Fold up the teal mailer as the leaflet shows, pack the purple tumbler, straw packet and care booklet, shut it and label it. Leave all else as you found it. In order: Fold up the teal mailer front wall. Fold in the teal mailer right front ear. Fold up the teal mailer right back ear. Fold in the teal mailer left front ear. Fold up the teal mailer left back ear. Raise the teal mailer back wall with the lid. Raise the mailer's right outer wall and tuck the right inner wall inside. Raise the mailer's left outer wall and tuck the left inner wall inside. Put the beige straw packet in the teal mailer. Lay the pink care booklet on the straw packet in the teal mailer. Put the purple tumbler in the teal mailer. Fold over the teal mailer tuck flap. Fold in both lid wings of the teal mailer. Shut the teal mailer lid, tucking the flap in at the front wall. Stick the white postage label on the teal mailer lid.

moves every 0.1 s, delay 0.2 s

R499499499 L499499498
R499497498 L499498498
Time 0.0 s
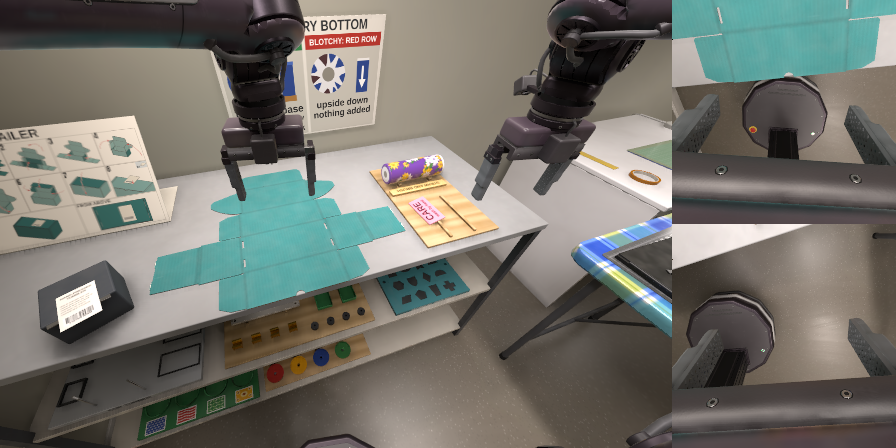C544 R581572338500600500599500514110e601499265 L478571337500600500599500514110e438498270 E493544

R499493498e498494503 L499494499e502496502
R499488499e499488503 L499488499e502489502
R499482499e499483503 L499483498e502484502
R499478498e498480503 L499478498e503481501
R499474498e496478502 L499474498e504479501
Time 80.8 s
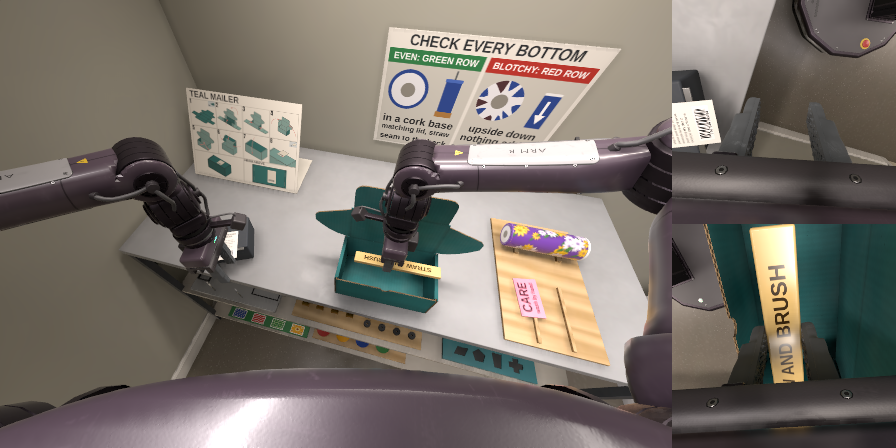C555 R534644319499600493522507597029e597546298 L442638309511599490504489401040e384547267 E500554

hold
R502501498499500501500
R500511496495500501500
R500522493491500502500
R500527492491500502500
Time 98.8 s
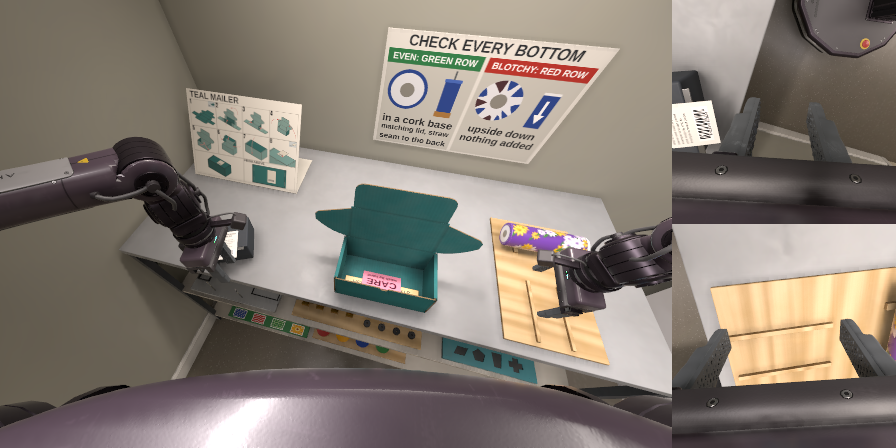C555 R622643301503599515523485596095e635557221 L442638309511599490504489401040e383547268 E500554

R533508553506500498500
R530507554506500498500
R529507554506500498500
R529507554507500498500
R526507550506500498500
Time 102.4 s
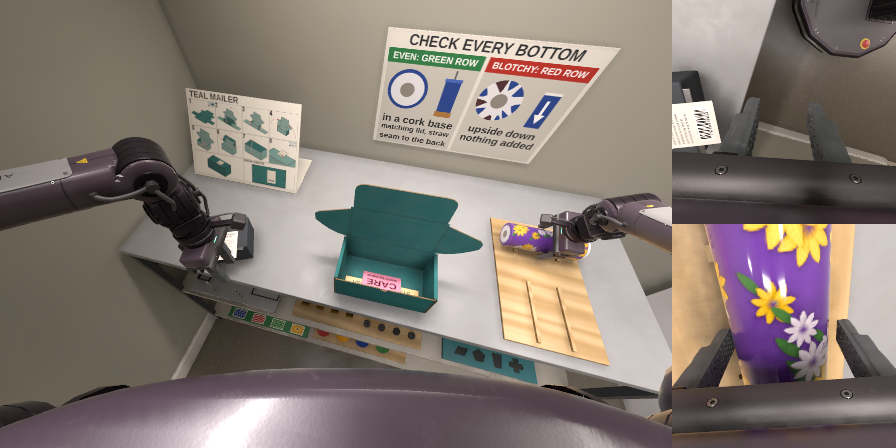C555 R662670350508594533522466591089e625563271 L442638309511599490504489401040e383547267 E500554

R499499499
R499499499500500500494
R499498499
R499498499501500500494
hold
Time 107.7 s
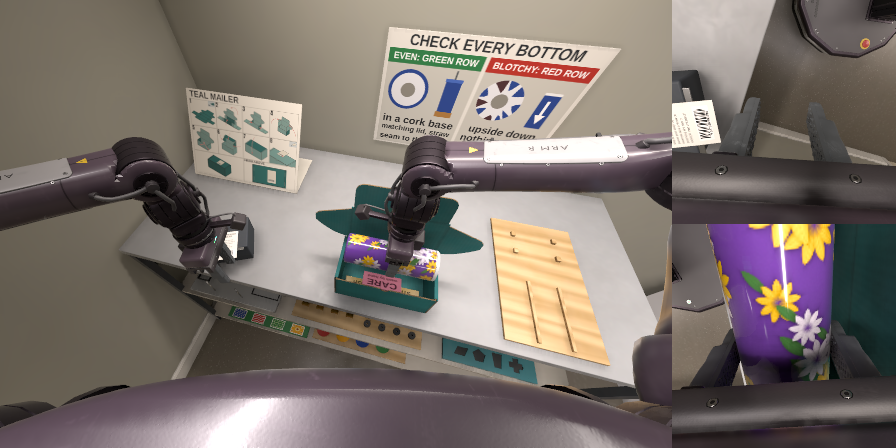C555 R538640318500600501522499597071e603544295 L442638309511599490504489401040e383547267 E500554

R505526504504500499500
R503526501502500500500
R501526500
R500525499501500500500e492513504
R500523499e492511504
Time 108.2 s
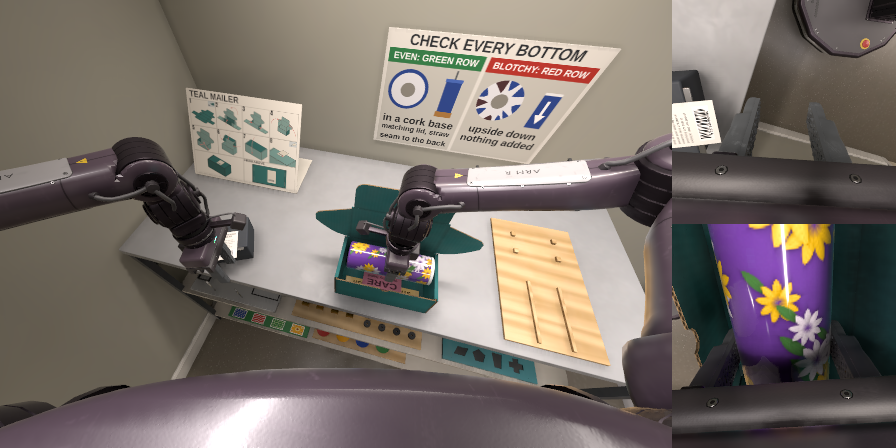C555 R540654321502600508522492597071e601551296 L442638309511599490504489401040e383547267 E500554

R501519499e494508503
R501514499e495508502
R501511498
R500509499500500500510
R500505499500500500508
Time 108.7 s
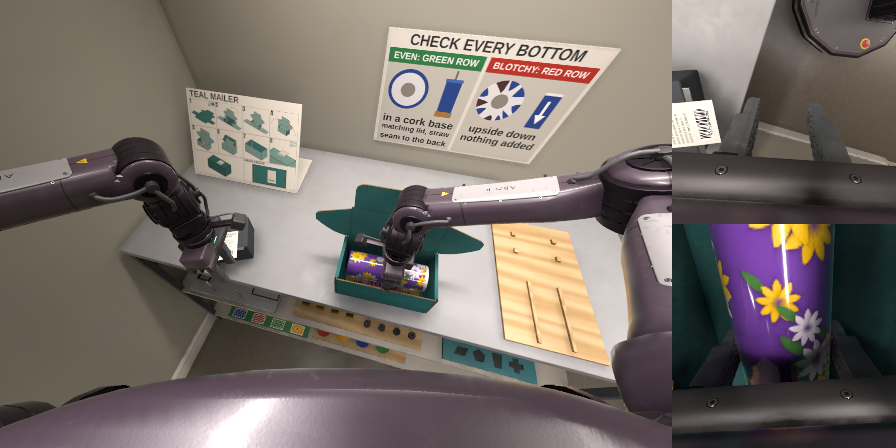C555 R540667321502600508522491597071e599556297 L442638308511599490504489401040e383547267 E500554

hold
hold
hold
hold
hold
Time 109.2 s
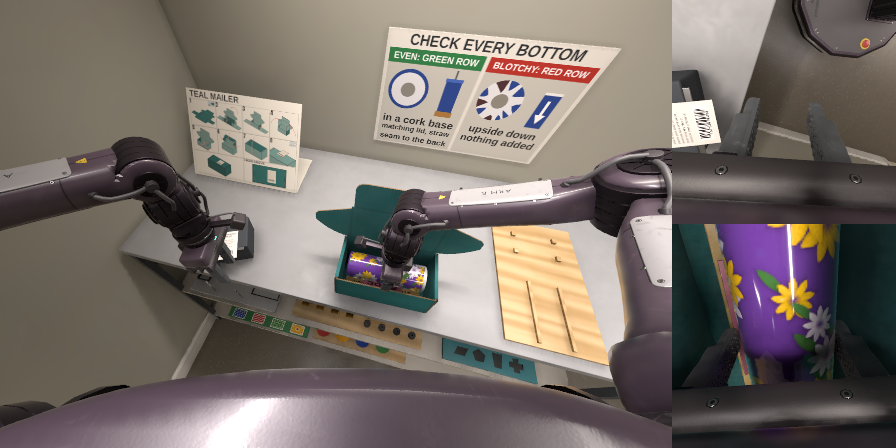C555 R540669322502600508522491597079e598558298 L442637309511599490504489401040e383547267 E500554

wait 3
R501499498
hold
hold
R500482494499500500500
R499465490498500501500
R500458490498500501500
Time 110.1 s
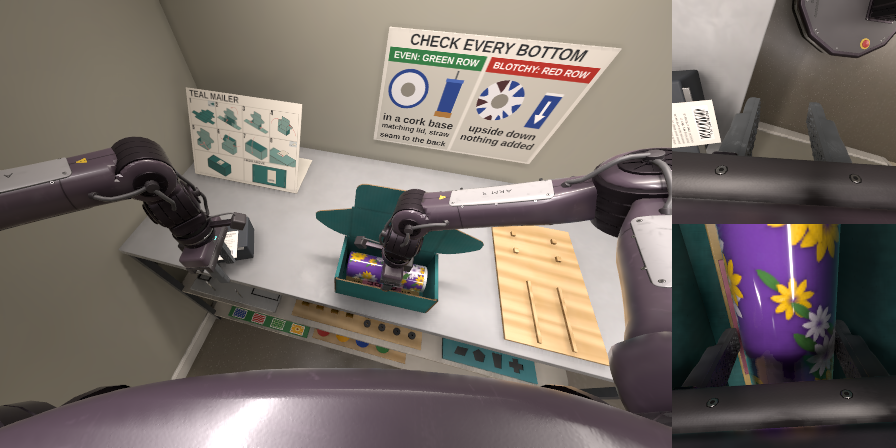C555 R540668321502600508522492597079e598558297 L442637308511599490504489401040e383547267 E500554

R504459488497500501494e510477493
R516463484496500502500
R529469481496500502500
R542479478497500503500
R550488476497500504500
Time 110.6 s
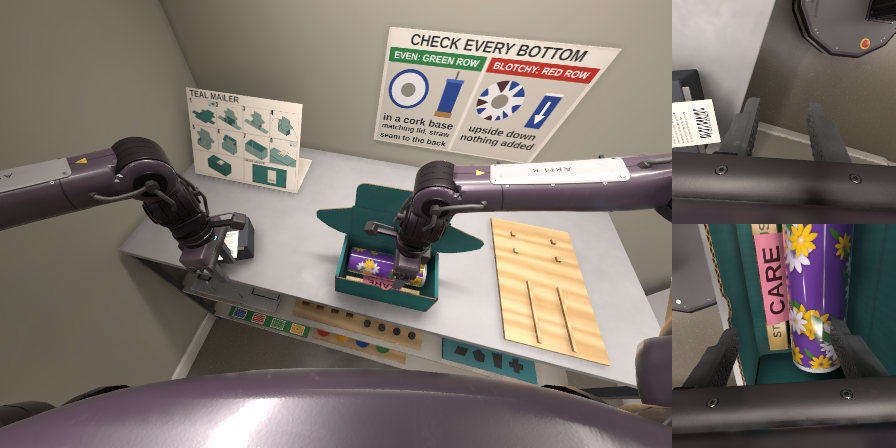C555 R545647314499600503522497598079e607547292 L442638309511599490504489401040e384547267 E500554

R553492476496500504494
R553493477497500503500
R552492477497501503494
R552492476497501503500
R552492476497500503494
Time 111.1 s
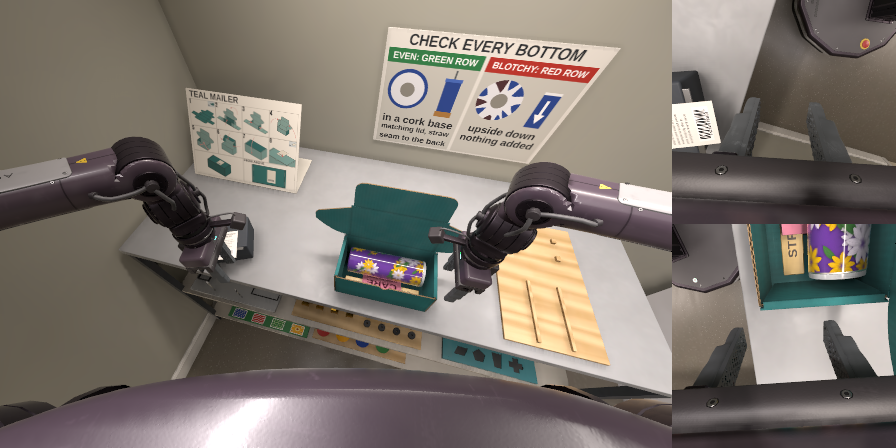C555 R572640302493600497522504597061e629547264 L442637309511599490504489401040e383547267 E500554

R548493478497500503500
R529495487498500502494
R509498495
R500500500499500499494
hold
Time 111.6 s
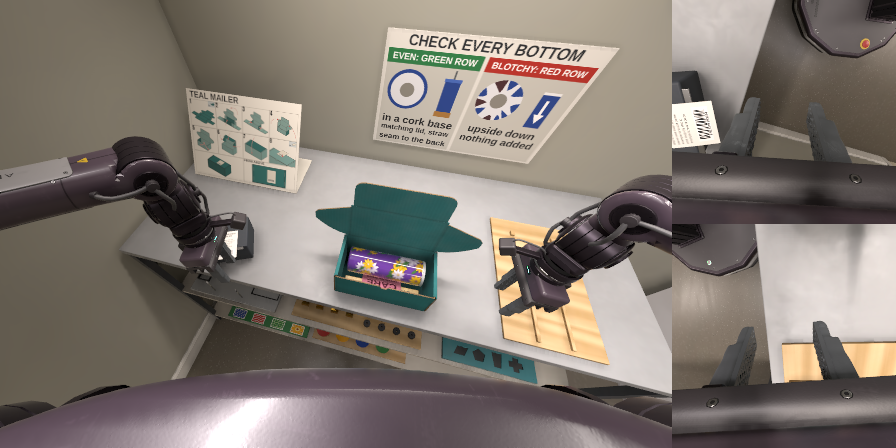C555 R594637293487599493522510597049e636553236 L441637309511599490504489401040e383547268 E500554

R499499499500500500494
hold
R500499499500500500494
hold
R499500499500500499494
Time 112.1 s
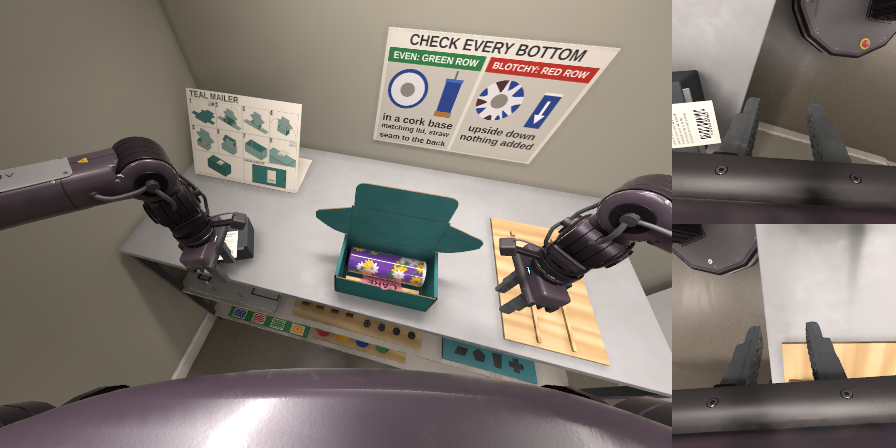C555 R594637293487599492522511597031e636553236 L442637309511599490504489401040e383547268 E500554

R499500499
R500499499500500500494
R500499499
R500499499501500500494
hold
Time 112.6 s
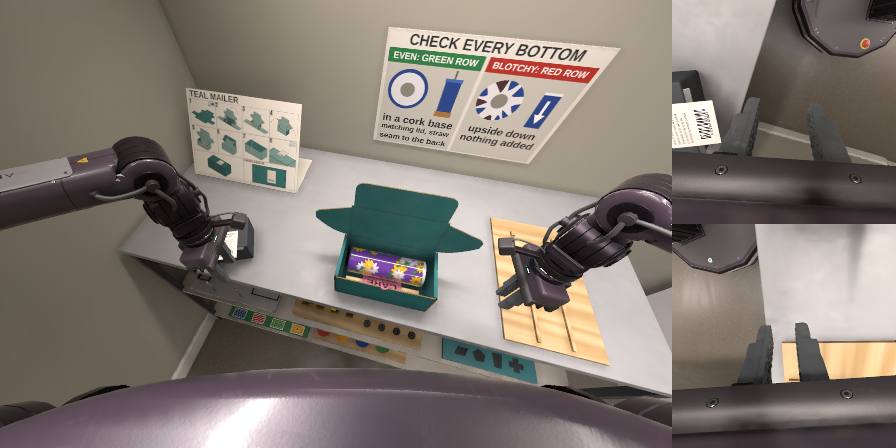C555 R594637293488599492522511597019e636553236 L442637309511599490504489401040e383547268 E500554

R499499499500500500496
B496500495
R500500499500500500497 B485500482
B471500464
B459500449
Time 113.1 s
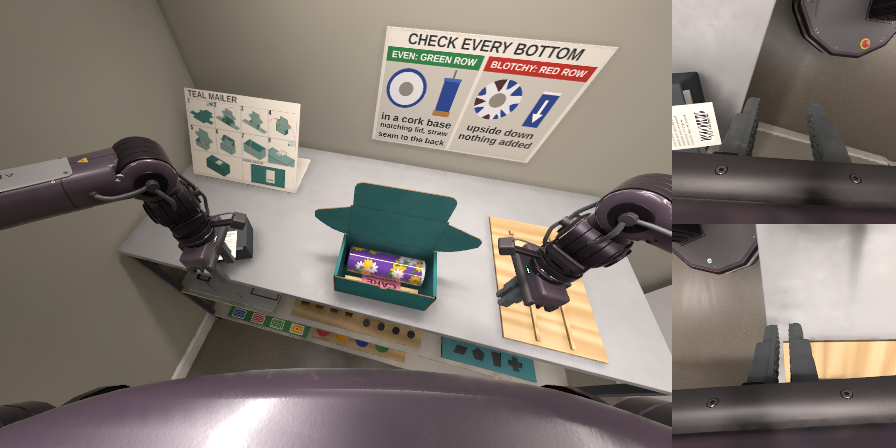C555 R594637293488599492522511597002e636553237 L442638308511599489504489401040e383547266 E500554

B452501442
B452501443
B458501450
B471500463
R496500506 B487500482
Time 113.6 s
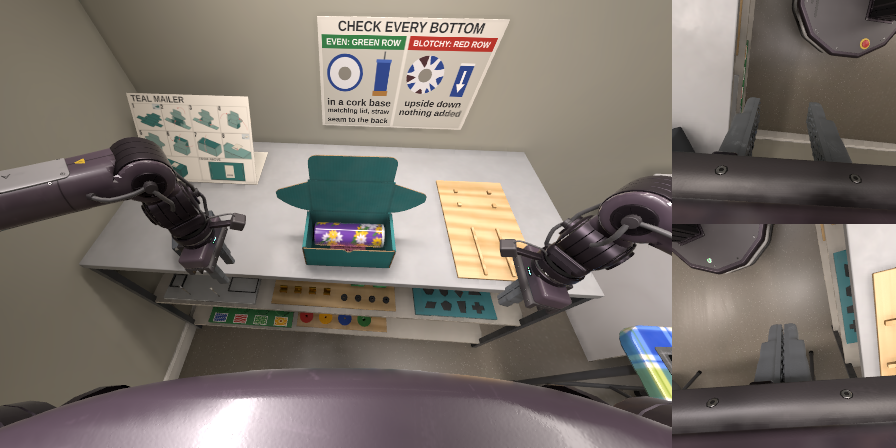C554 R594637294487599493522510597001e635553242 L441637309511599490504490401040e380547269 E500554

hold
hold
hold
hold
hold
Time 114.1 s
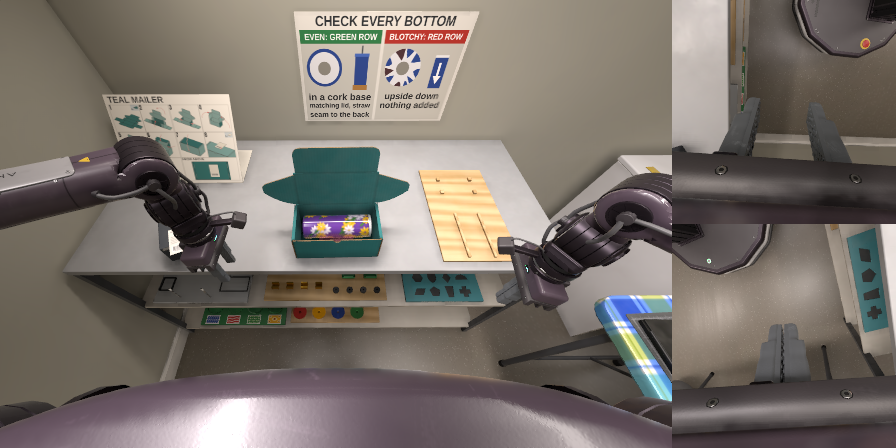C555 R594637294488599492522511597001e636552236 L442638309511599489504489401040e384547268 E500554

hold
hold
hold
hold
R478491514501498501500 L504495512501500496500
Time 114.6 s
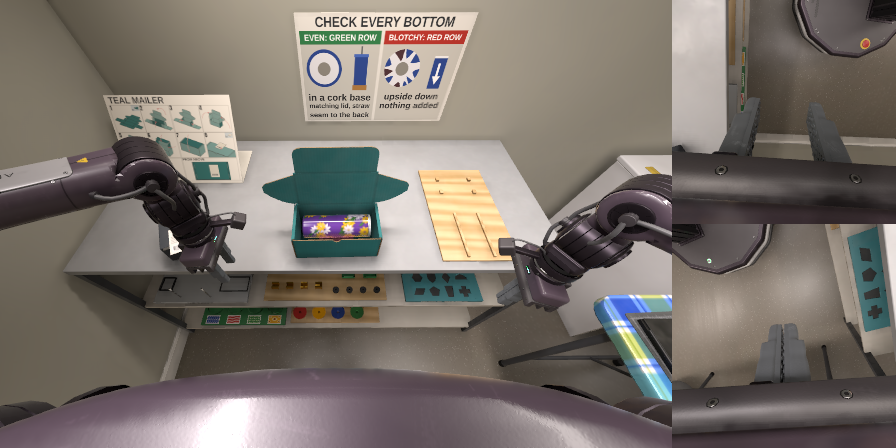C555 R594637294488599492522510597001e636553237 L442637309511599490504489401040e383547268 E500554

R457482528502496502500 L508490524502499491500
R449479535502496503500 L508489530501499489500
R449480535502496503500 L508489531501500489500
R450480534502496503500 L508488530502500490500
R451480532502496503500e477484549 L509487528502499490500
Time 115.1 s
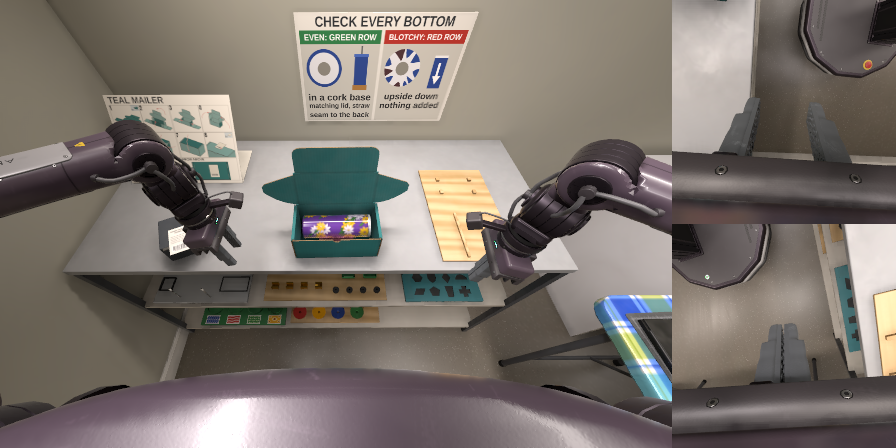C555 R579631304485599494517509598001e634548252 L444634318521597491504490401040e384547270 E500554

R451480532503496503500e473483546 L510487528502499490500
R451480533503496503500e470485543 L509488529502499489500
R450480534503496504500e466489541 L509489529502499489500
R450480534502496504500e463488538 L509488529502499490500
R451480533502496503500 L510487529502500490500
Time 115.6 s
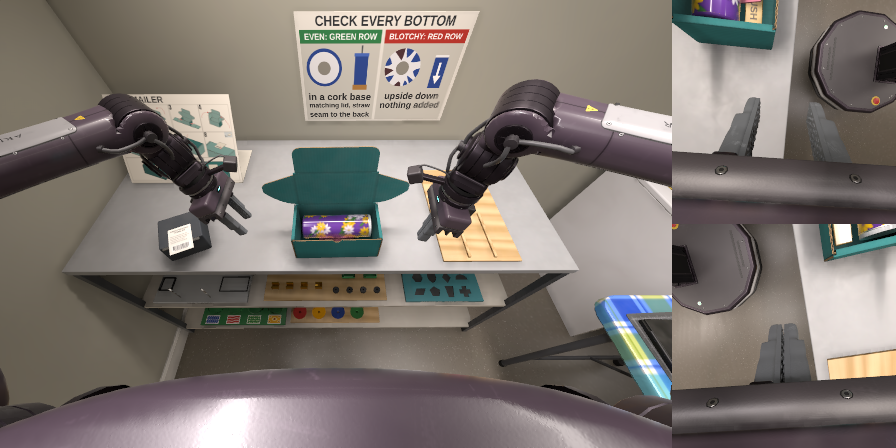C555 R549619324480598496508505600001e620540278 L450627337542591495503493400040e387547274 E500554

R452480533503496503500 L509487529502500490500
R452480533503496503500 L509487528502499490500
R454478532503496504500 L510487528501499490500
R463469530502496506500e463487515 L510488529501499490500e520500520
R476461531501497508500e471479506 L511489528502499490500e521500519
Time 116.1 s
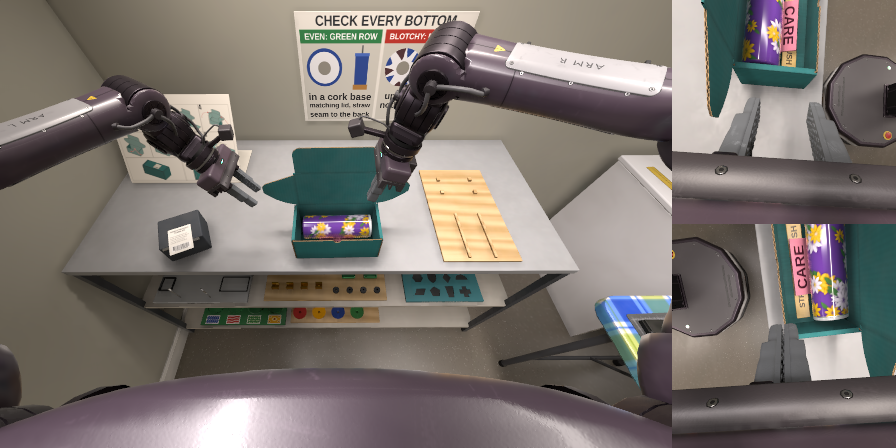C555 R521609343475597498500502600001e598534295 L455621353559581498503496400040e393548280 E500554

R491465538501499509500e474482504 L514494525502499492500
R501475546501500508500e468491507 L518502521501499494500
R504488547500500505500e459495509 L519510515501500497500
R503498544500501503500e450498510 L517513510501500499500
R501500538501501502500e449506509 L513513505
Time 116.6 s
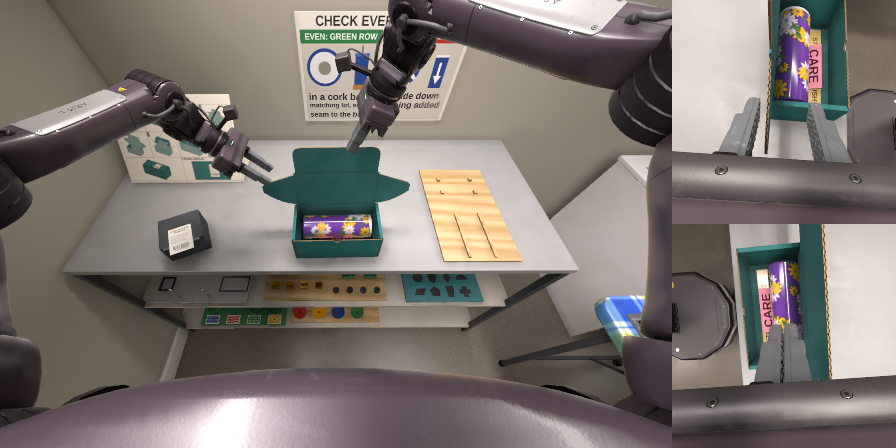C555 R512592365461592498496501600001e581526300 L462619368570571500503497400040e403549290 E500554

R500498521 L507507501
R501498504
hold
L503498497
hold
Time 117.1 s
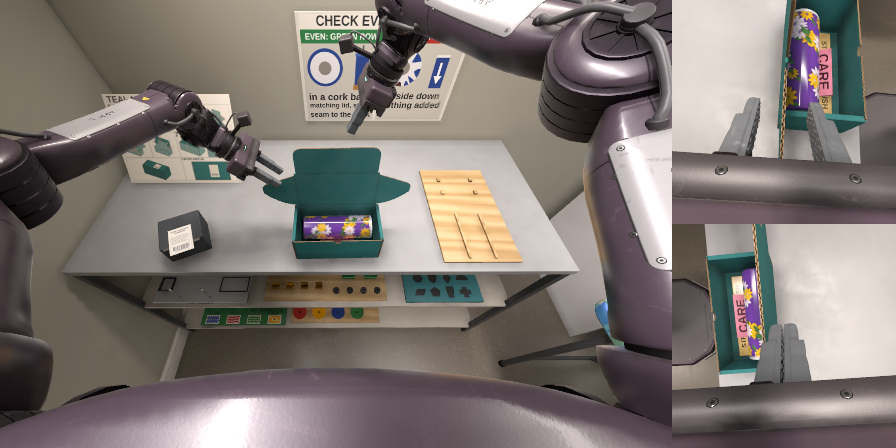C555 R512593378459591498497500600001e564526302 L466624370571570501503498400040e408552292 E500554

R501501498500500500500
R501502497 L501500499
R501502496 L502499498
hold
hold
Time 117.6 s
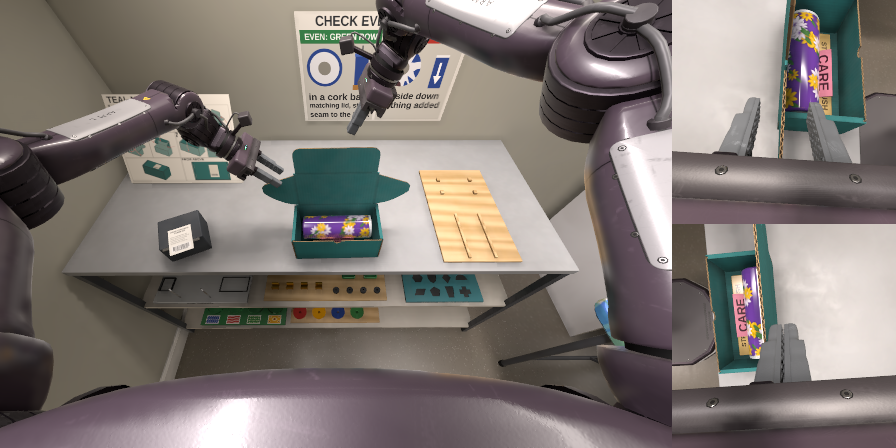C555 R512593378459591498497500600001e564526302 L466624370571571501503498400040e408553293 E500554

hold
hold
R502509497 L510508498500500500493
R502517496 L518515497
R502519496 L521518497
R502517496 L520517498
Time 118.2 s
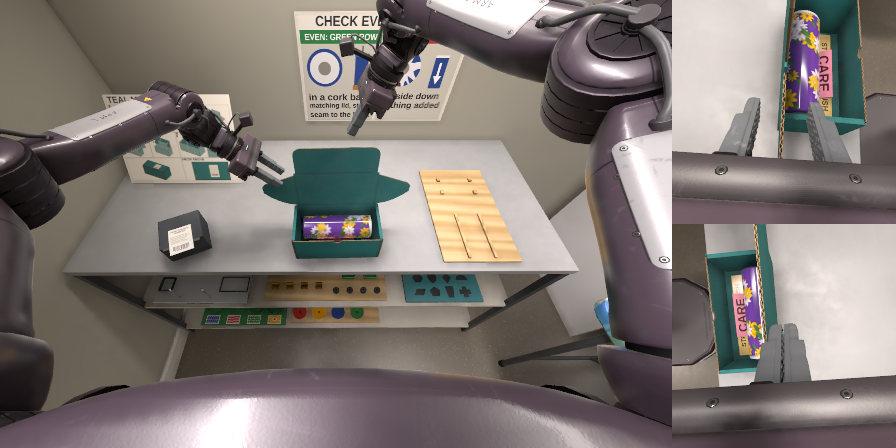C555 R512595378460591499497500600001e565527303 L468625370571571501503498400040e409553294 E500554

R502515495 L517515498
R502512495 L513511498
R501507496 L507506497
L503501498500500500500
hold
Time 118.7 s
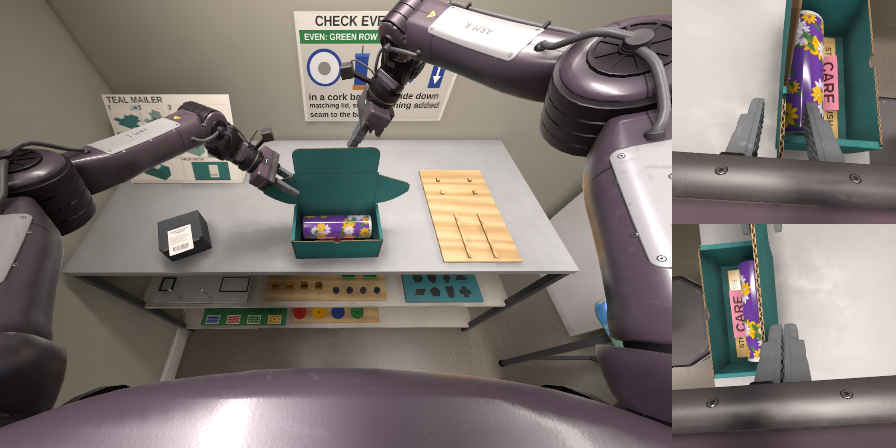C555 R513603377459591498497500600001e568531304 L477633370571571500503497400033e413559295 E500554

L500499498500500500493
hold
hold
hold
hold
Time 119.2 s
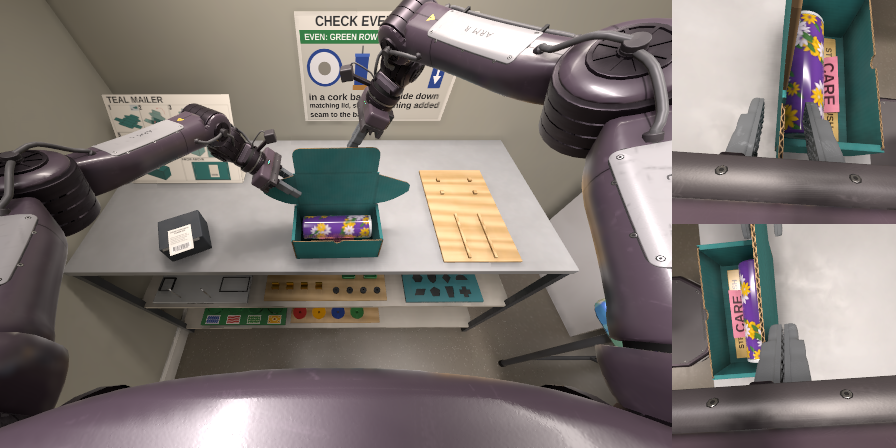C555 R513604377459591499497500600001e568532304 L478635370571571500503497400033e413559296 E500554

L501499498500500500493
hold
L501499498500500500493
hold
L501499498500500500495
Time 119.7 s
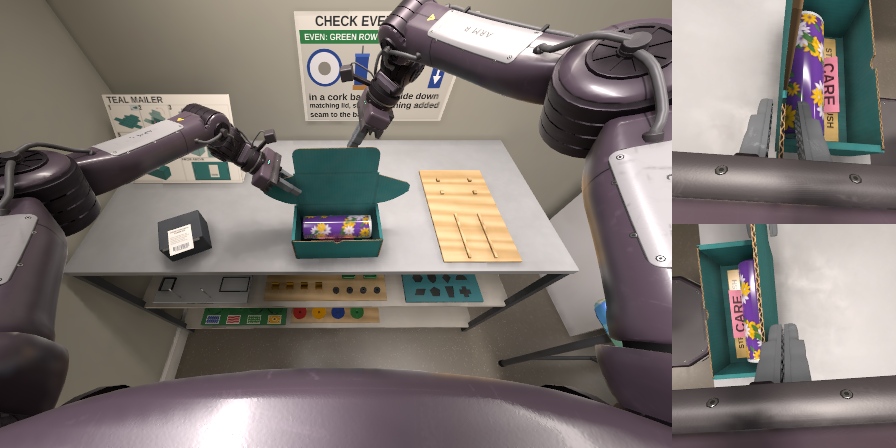C555 R513604377459591499497500600001e568532304 L478635370571570500503497400019e413559296 E500554

hold
L501499498500500500497
hold
hold
hold
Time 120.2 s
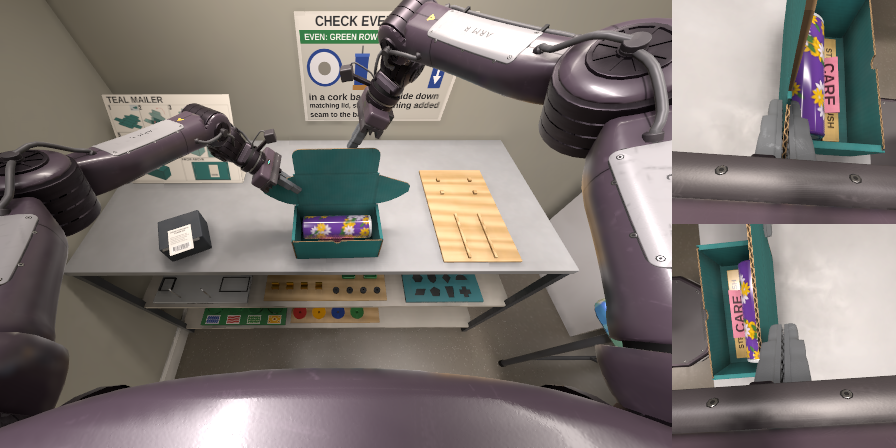C555 R513604377459591499497500600001e568532304 L478635370571570500503497400003e413559296 E500554

hold
L501499497500500500504
hold
R501498497
hold
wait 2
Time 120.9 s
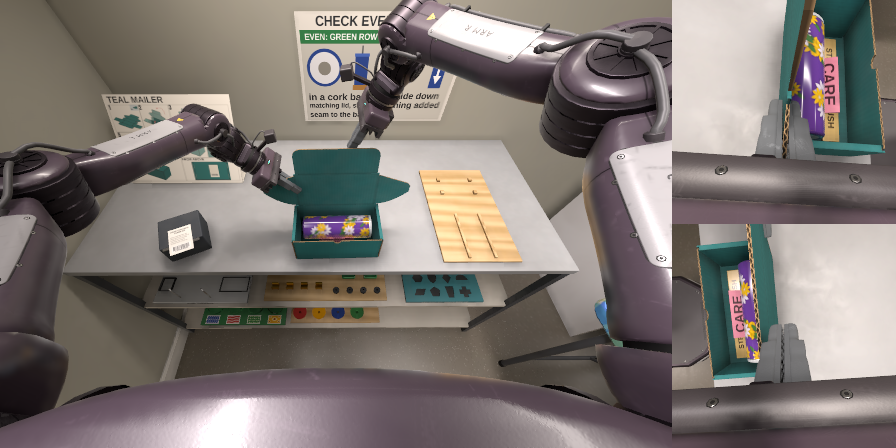C555 R513604377459591499497500600001e568532304 L478635370571570501503498400003e413559296 E500554

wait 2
R502501486
R502502476
R503504473
R502508474
R501513477
R501519479
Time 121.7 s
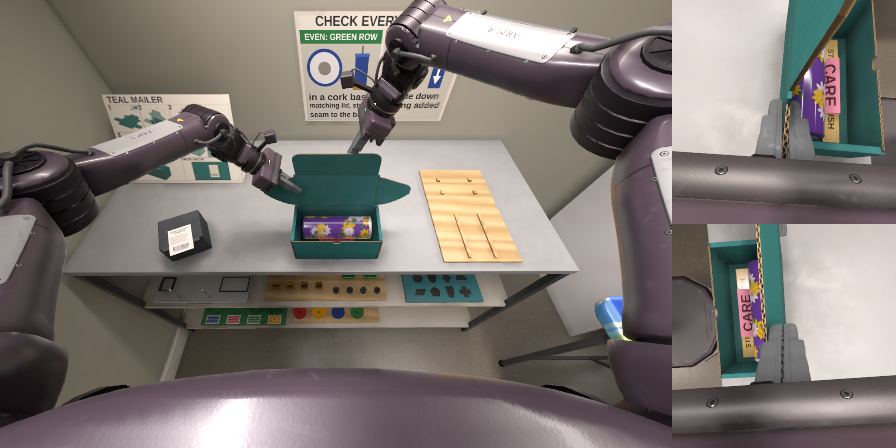C555 R513605370459591499497499600000e578531302 L478635370571570501502498400003e413560296 E500554

R502524482
R502526485
R502526486 L499499499
R502525485500500499500
R502525487503500499500
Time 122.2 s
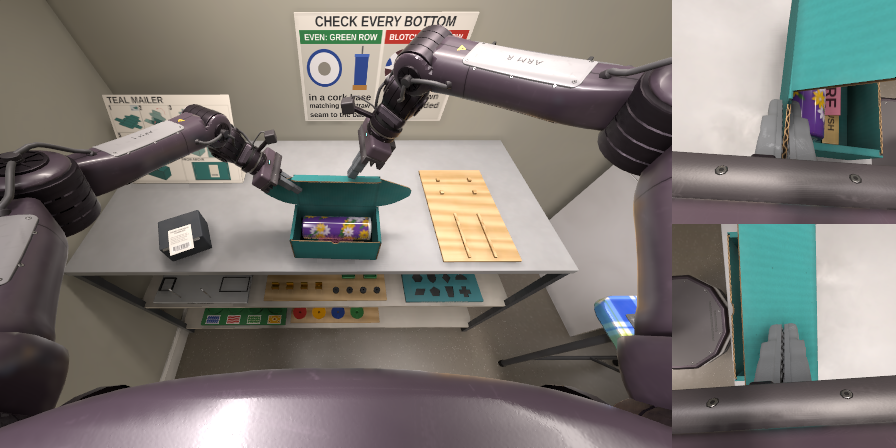C555 R513613361459591499497500600001e587536301 L478635370571570501503498400003e413560296 E500554

R502525492505500500500e506511499
R502524498507500500497e502510500
R501522504508500499500
R501518508508500499500
R501514508507500499500
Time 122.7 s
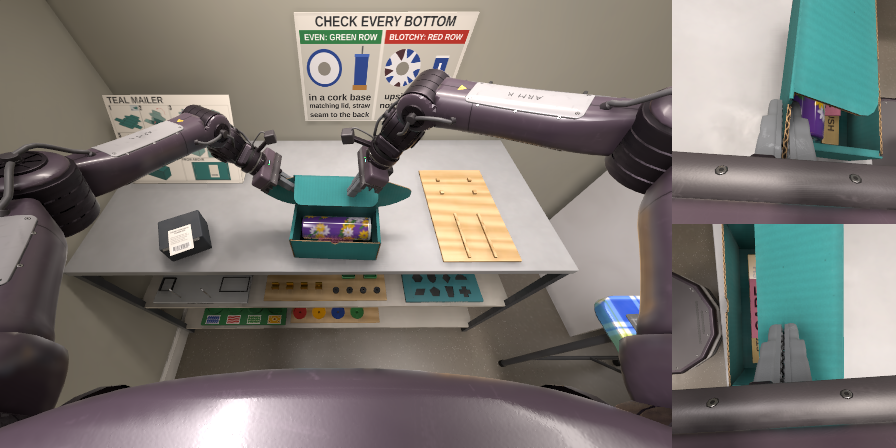C555 R513625357458591507497491600001e593541300 L478635370571570501502499400003e413560296 E500554

R501509504504500499500
R501502499500500499500
R501491490493500500500
R501480485487500500500
R501471492487500500500
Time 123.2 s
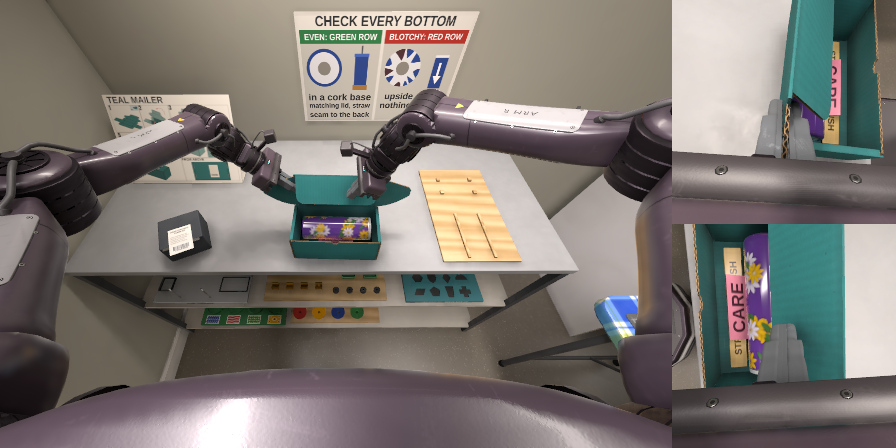C555 R513629360459590516497481598000e594543299 L478635370571570500503498400003e413560296 E500554

R500467503490500500500
R499466512
R503469515499500500540
R523476509500500499540e497484497
R544482501500500498540
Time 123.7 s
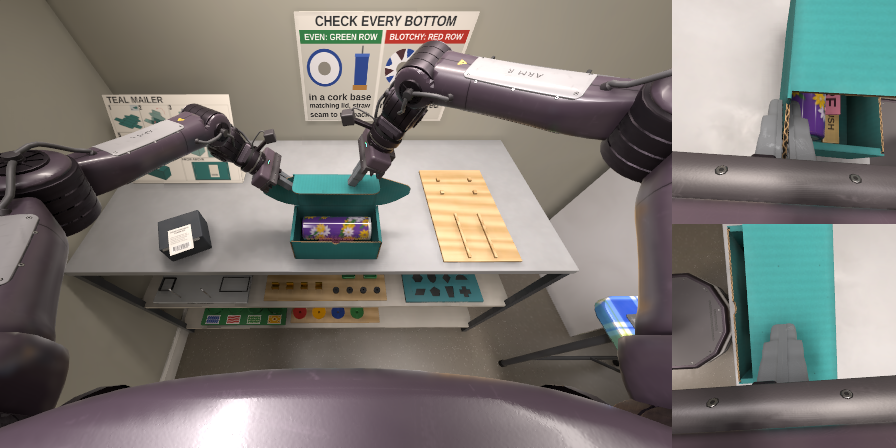C555 R513614359459591499497500600000e588537300 L478634370571570500503497400003e413560296 E500554

R554487498500500498540
R555494500501500498531
R552506506502500498500
R548519511503500497500
R544528514504500497500
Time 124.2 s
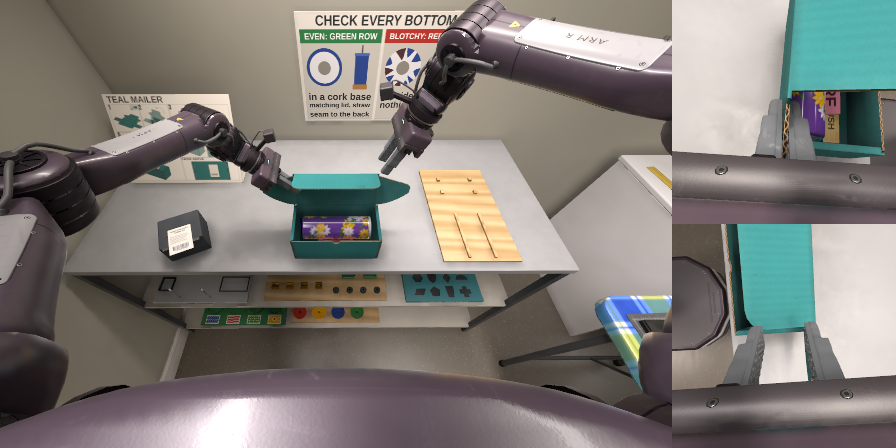C555 R535605363462592500497499600042e596530295 L478634370571570500503497400003e413559296 E500554

R538529514504500498500
R523518509503500499500
R508505501
R500499498
hold
